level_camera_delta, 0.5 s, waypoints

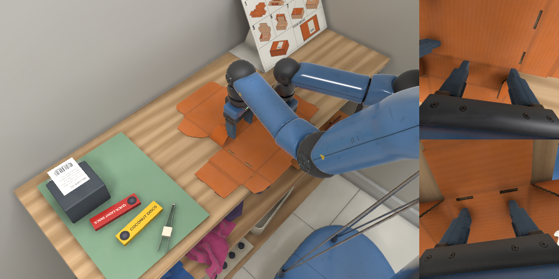R 208 875 774, 0 100 0, 72 0 -69, 68. L 83 831 725, 5 100 6, -69 8 -72, 68. Base. Camera 890, -1 78 63, 100 1 0

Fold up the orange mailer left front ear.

R501508500500500500501 L523489385500500499500 B500500500
